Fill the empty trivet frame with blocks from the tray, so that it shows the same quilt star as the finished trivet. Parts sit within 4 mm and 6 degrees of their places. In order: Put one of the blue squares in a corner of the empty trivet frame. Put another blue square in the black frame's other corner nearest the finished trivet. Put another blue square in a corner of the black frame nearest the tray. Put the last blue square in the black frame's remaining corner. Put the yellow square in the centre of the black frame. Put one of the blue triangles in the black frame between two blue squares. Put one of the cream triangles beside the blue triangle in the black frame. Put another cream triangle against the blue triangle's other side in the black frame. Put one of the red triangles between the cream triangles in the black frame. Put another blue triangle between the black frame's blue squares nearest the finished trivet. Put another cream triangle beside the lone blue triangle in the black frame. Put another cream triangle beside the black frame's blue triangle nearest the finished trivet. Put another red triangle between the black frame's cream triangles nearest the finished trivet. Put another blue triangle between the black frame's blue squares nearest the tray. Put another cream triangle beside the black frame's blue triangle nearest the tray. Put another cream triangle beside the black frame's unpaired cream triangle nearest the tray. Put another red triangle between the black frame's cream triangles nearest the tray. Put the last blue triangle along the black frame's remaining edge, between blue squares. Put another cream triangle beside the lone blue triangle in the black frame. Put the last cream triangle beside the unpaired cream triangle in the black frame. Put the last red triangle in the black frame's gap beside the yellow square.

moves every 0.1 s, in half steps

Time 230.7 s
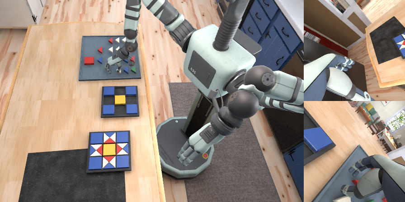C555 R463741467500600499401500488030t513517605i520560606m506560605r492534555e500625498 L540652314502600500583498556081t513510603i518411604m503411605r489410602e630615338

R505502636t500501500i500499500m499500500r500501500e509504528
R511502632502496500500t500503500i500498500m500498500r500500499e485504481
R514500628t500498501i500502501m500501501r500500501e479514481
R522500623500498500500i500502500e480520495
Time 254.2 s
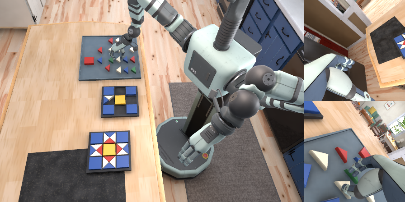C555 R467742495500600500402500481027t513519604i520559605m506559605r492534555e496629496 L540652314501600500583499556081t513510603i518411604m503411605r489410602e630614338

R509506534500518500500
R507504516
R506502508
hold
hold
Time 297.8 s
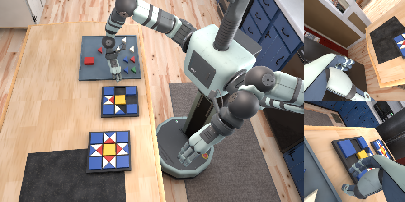C555 R468742459499600502528502404027t513520604i520560605m505559605r491534556e488635471 L540652314502600500583498556081t513510603i518411604m503411605r489410602e630614338

R497500598498574500500
R498500600500574502500
R498500602500574502500
R498500600500574500500
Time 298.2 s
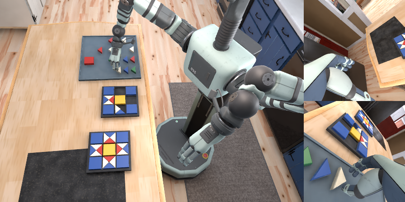C555 R467742480500600502474502404027t513520604i520560605m505559605r491534556e491633490 L540652314502600500583499556081t513510603i518411604m503411605r489410602e630614338

R500500600500576500500
R500500600500574500500
R500500600500574500500
R498500600500574500500
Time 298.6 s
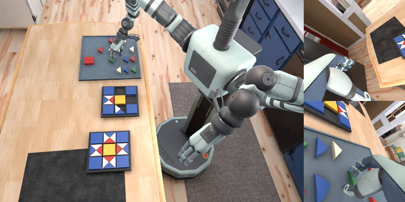C555 R466742500501600501427501432027t513520604i520560605m505559605r491534556e495634502 L540652314501600500583499556081t513510603i518411604m503411605r489410602e630614338

R499500594500570500500
R501502584500562500500
R500504564500548502500
R502506544500534500500
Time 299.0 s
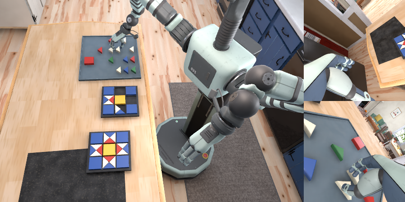C555 R465742517501600500404501471027t513520604i520560605m505559605r491534556e498634507 L540652314501600500583499556081t513510603i518411604m503411605r489410602e630614338

R503506526500520500500
R504504512
hold
R506500502
hold
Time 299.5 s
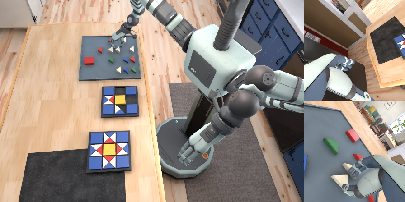C555 R465743521501600500402501479027t513520604i520560605m505559605r491534556e498635508 L540652314501600500583499556081t513510603i518411604m503411605r489410602e630614338

hold
hold
hold
R504498500
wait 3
R506508502500502502500
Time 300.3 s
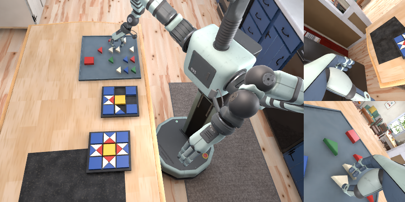C555 R465743520501600500402501479027t513520604i520560605m505559605r491534556e498635508 L540652314501600500583499556081t513510603i518411604m503411605r489410602e630614338

R508514502
R508518502
R506518502
R504518502
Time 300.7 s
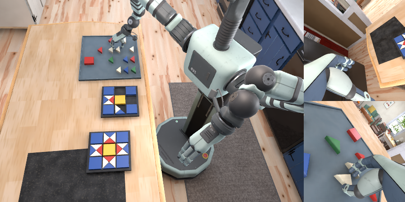C555 R465746520500600500402500480027t513520604i520560605m505559605r491534556e497637509 L540652314501600500583499556081t513510603i518411604m503411605r489410602e630614338

R506516502
R506510502
hold
hold
Rt500502500i500498500m500499500
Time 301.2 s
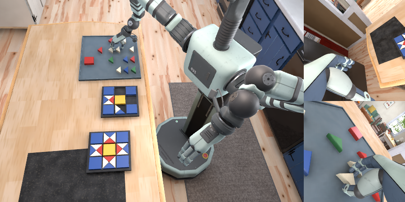C555 R465748520500600500402500480027t513520604i520560605m505559605r491534556e497639510 L540652314501600500583499556081t513510603i518411604m503411605r489410602e630614338

Rt500505500i500495500m500496500
hold
Rt500504500i500495500m500496500
Rt500499500i500499500m500501500
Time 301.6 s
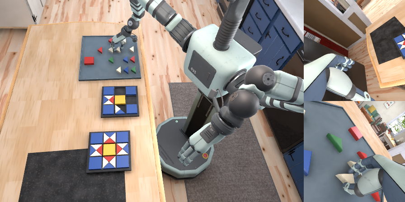C555 R465748520500600500402500480020t513523605i520555606m505556605r491534556e497639510 L540652314501600500583499556081t513510603i518411604m503411605r489410602e630614338

Rt500504499i500498499m500499499r500500499
Rt501509498i499497499m500497499r500500497
Rt501508498m500497499
Rt500505499
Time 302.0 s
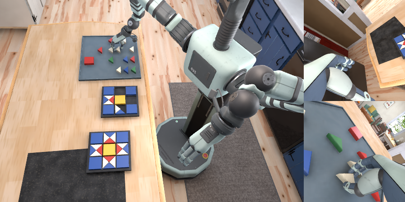C555 R465748520500600500402500480018t513524604i520555605m505556605r491534553e497639510 L540652314501600500583499556081t513510603i518411604m503411605r489410602e630614338

R506492502r500500498
R506484502r500500498
R506476502r500500498
R504472498t500506498r500501498
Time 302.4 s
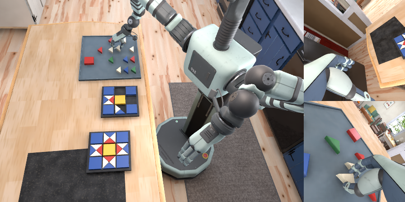C555 R465745520500600501402500480019t513524604i520555605m505556605r491534551e497637509 L540652314501600500583499556081t513510603i518411604m503411605r489410602e630614338

R502470488500502500500
R499474472i500496499r500501498
R496484448t501506499m500497499
R493494424498502500500r500501499
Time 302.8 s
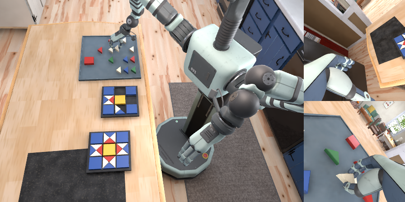C555 R463740512500600500402500481018t513524604i520555605m505556605r491535549e497631503 L540652314501600500583499556081t513510603i518411604m503411605r489410602e630614338

R495498402r500501499
R496500388500502500500
R500500384500502500500t501507498
R504500382500504500500m500496499
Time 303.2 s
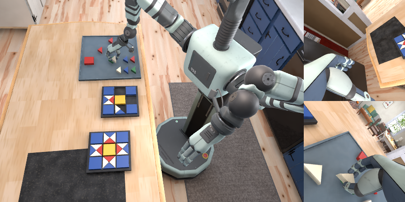C555 R461740491500600500401500483018t513524604i520555605m505556605r491536548e495626489 L540652314502600500583499556081t513510603i518411604m503411605r489410602e630614338

R508500386t501508498i499496499r500500499
R512502386500502498500
R518502383498502498500
R522502379498502500500
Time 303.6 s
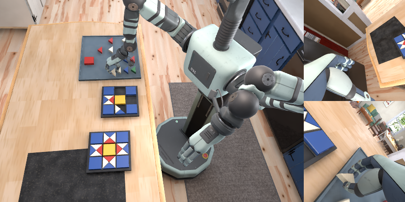C555 R463740462501600500401501486018t513525604i520555605m505555605r491536547e496623463 L540652314502600500583499556081t513510603i518411604m503411605r489410602e630614338

R526502379498502500500
R530502381500504500500
R534502381500504500500e574518373
R538502383500504500500e550512430
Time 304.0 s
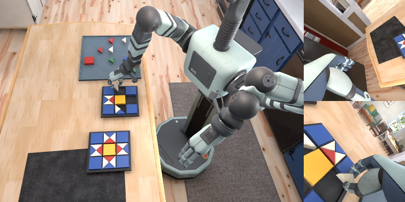C555 R469740436500600501401500488018t513525604i520555605m505555605r491536547e511624433 L540653313502600500583498556081t513510603i518411604m503411605r489410602e630614338

R542502384e523508467
R544502388498504500500e501514484
R543504400498504500500e488524488
R537506419e480530489
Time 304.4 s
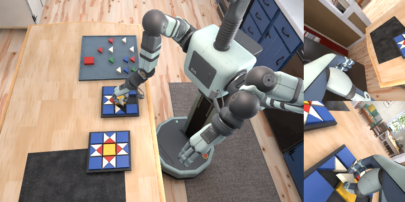C555 R477740413500600500401500490018t513525604i520555605m505555605r491536547e516624428 L540652314502600500583499556081t513510603i518411604m503411605r489410602e630614338

R528508447e476532491
R519508473498502500500e474530495
R512508492e470526503
R506506500e468524507
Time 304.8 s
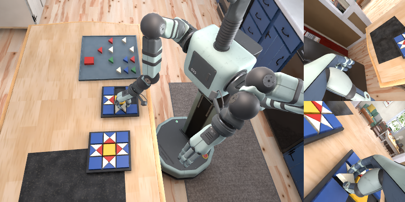C555 R480741407500600499400500491018t513525604i520555605m505555605r491536547e515626427 L540652314502600500583498556081t513510603i518411604m503411605r489410602e630614338

Re472522505
hold
hold
hold
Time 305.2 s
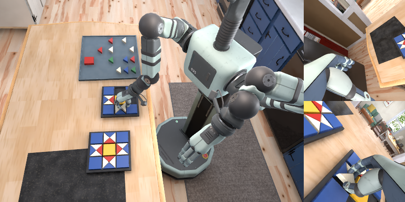C555 R480741407500600499400500491018t513525604i520555605m505555605r491536547e513627427 L540652314502600500583498556081t513510603i518411604m503411605r489410602e630614338

R504504504500498502500
R504506504498496504500
R504510504
R504512504
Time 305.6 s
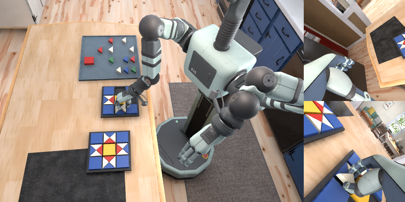C555 R480743407499600499401498489018t513525604i520555605m505555605r491536547e513628426 L540652314502600500583498556081t513510603i518411604m503411605r489410602e630614338

R504512504
R504510504
R504508502
hold
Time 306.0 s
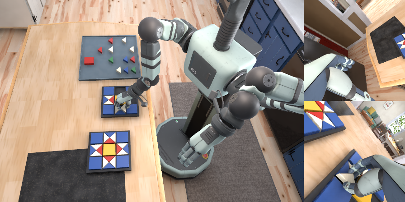C555 R480744407498600499401498489018t513525604i520555605m505555605r491536547e513630425 L540652314502600500583498556081t513510603i518411604m503411605r489410602e630614338

R504504502
R504502502
hold
hold
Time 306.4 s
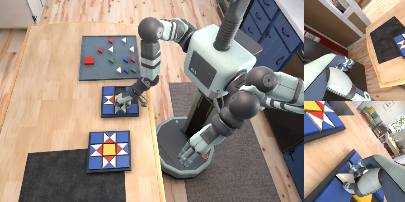C555 R480744407498600499401498489018t513525604i520555605m505555605r491536547e513630425 L540652314502600500583498556081t513510603i518411604m503411605r489410602e630614338

hold
hold
R504504506
hold
